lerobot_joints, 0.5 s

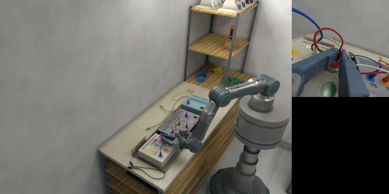R joints -45 79 84 65 -73 164, 658 319 111, 94 -29 -17, -29 -96 2, 8. Torso joints 338. Base. Camera 360 1611 1325, 26 -79 -55, -95 -30 -2
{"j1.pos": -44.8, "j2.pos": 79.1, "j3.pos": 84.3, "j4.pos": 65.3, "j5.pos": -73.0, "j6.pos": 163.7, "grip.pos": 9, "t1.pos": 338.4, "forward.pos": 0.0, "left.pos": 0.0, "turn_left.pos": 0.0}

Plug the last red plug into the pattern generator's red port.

{"j1.pos": -45.0, "j2.pos": 80.8, "j3.pos": 82.5, "j4.pos": 65.4, "j5.pos": -73.1, "j6.pos": 163.7, "grip.pos": 7, "t1.pos": 338.4, "forward.pos": 0.0, "left.pos": -0.1, "turn_left.pos": 0.0}
